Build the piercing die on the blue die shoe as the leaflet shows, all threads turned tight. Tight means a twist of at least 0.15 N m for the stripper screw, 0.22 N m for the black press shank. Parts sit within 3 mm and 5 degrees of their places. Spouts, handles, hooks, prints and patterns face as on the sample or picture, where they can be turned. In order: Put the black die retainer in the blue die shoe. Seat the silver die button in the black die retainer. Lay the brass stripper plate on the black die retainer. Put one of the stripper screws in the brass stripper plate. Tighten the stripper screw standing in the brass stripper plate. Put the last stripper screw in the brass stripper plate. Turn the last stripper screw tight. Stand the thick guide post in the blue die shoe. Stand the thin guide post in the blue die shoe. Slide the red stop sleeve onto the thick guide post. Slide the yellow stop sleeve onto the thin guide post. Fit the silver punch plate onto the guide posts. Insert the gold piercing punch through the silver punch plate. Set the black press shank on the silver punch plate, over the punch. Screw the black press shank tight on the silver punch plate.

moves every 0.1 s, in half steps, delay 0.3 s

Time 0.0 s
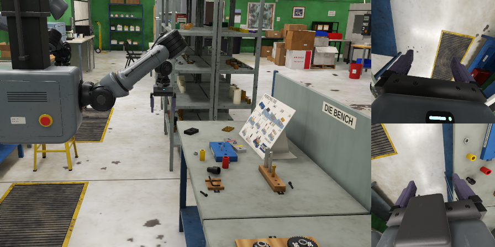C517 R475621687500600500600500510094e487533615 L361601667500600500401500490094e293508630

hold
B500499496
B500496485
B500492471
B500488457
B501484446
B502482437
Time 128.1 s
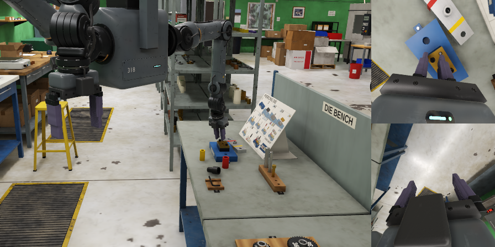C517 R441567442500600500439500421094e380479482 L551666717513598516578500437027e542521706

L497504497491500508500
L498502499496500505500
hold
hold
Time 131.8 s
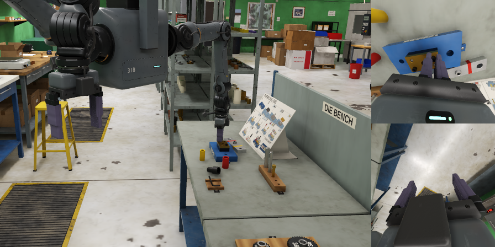C517 R441567442500600500439500421094e380479482 L550668716500600500537500593012e541523707

L500500500500608500500
L500500500500610500500
L499500502500610500500
L497500501500610500500
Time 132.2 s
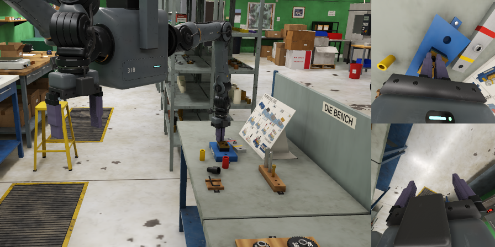C517 R441567442500600500439500421094e380479482 L550668716500600500593500536012e542523706

L497500501500608500500
L497500501500608500500e500500500
L497500501500610500500
L497500501500610500500
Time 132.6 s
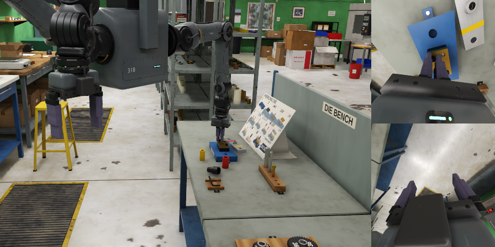C517 R441567442500600500439500421094e380479482 L550668716500600500589500455012e543523705

L497500501500608500500
L497500501500608500500
L497500501500610500500
L497500501500610500500
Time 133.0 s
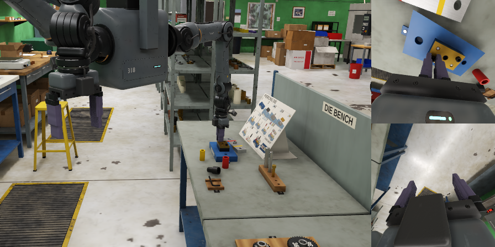C517 R441567442500600500439500421094e380479482 L550668716500600500528500404012e543523705

L497500501500608500500
L497500501499608502500
L497500501499610502500
L497500501500610500500
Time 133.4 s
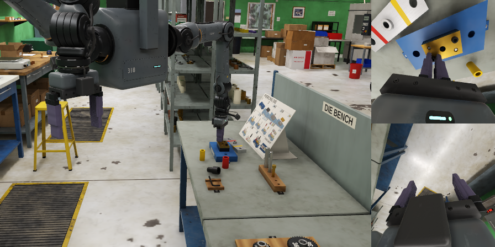C517 R441567442500600500439500421094e380479482 L550668716500600500440500420012e544523704

L497500501500610500500e497502503
L499500502500602500510
L499500502500562500500
L499500502500522500500
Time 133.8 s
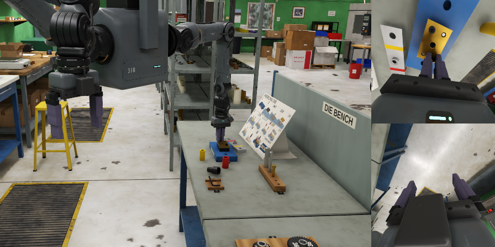C517 R441567442500600500439500421094e380479482 L550668716500600500400500491012e545523704

hold
hold
hold
hold
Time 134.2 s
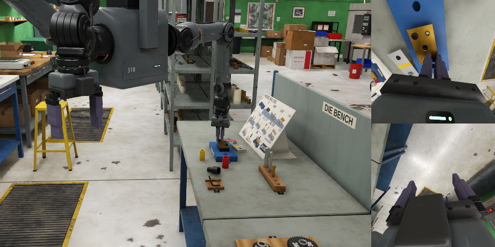C517 R441567442500600500439500421094e380479482 L550668716500600500404500529019e545523704

hold
L500500500500454500500
L500500500500408500500
L500500500500392500500
L501500498500392500500
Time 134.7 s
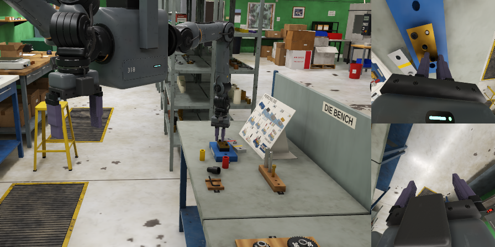C517 R441567442500600500439500421094e380479482 L550668716500600500401500515022e544523704

L500500500500390500500
L500500500500390500500
L500500500500392500500
L501500498500392500500
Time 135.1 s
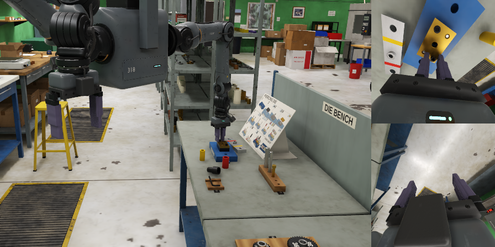C517 R441567442500600500439500421094e380479482 L550668716500600500422500438022e544523704

L500500500500390500500
L500498500500390500500
L500498500500392500500
L500500500500392500500
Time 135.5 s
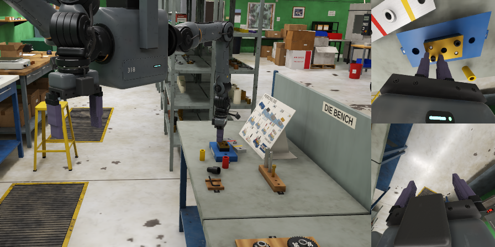C517 R441567442500600500439500421094e380479482 L550668716500600500482500402022e544523705

L500500500500390500500
L500500500500390500500
L500500500500392500500
L500500500500392500500
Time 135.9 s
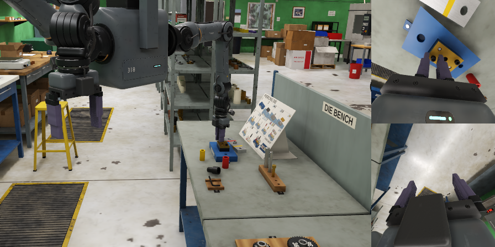C517 R441567442500600500439500421094e380479482 L550668716500600500560500420022e543523705

L500500500500390500500
L500500500500390500500e492498506
L500500500500392500500
L500500500500392500500
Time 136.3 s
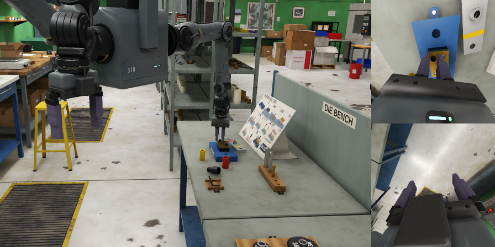C517 R441567442500600500439500421094e380479482 L550668716500600500600500490022e543523706

L500498500500390500500
L500498500500390500500
L502500501500390500500
L502500501500392500500
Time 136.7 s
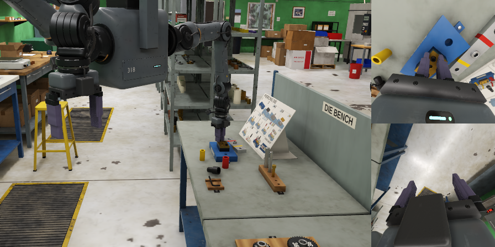C517 R441567442500600500439500421094e380479482 L550668716500600500567500574022e541523707

L500500500500392500500
L500500500500398500500
L500500500500436500500
L500500500500478500500
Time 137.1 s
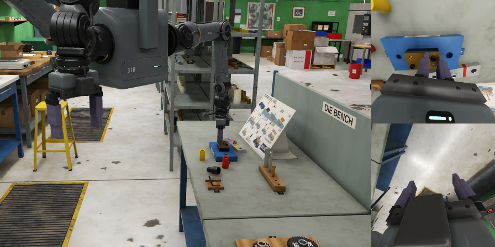C517 R441567442500600500439500421094e380479482 L550668716500600500491500600022e541523707

L500500500
L500500500500500500479
hold
hold
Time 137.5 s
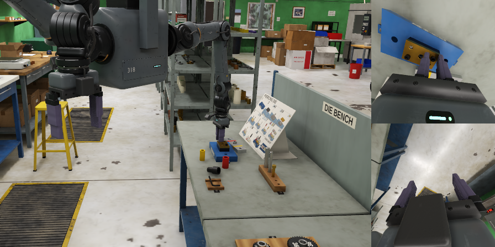C517 R441567442500600500439500421094e380479482 L550668716500600500463500593022e540523707

hold
hold
hold
L500500500500508500500
L500500500500546500500
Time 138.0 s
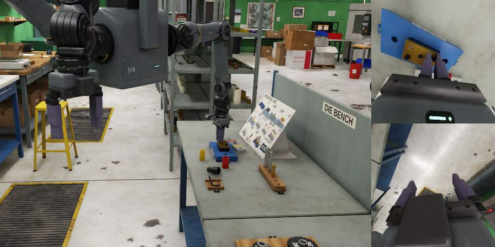C517 R441567442500600500439500421094e380479482 L550668716500600500463500593012e540523707

L500500500500588500500
L500500500500606500500
L500500500499608502500
L500500500499608502500
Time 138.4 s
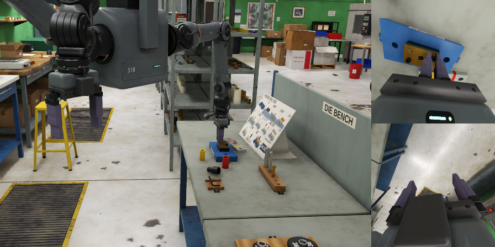C517 R441567442500600500439500421094e380479482 L550668716500600500487500599012e540523707

L500500500500610500500e500500500
L500500500500610500500
L501500498500608500500
L500500500500608500500
